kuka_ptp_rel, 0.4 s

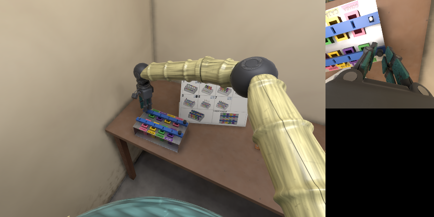R joints 98 -13 66 68 108 69 -69, 703 365 139, 0 0 -100, 56 83 0, 25. Torso joints 727. Base. Camera 126 30 779, 66 26 -71, 37 -93 0

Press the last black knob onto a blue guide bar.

PTP_REL {A1 3.87, A2 4.25, A3 0.60, A4 5.84, A5 1.54, A6 0.15, A7 2.76}
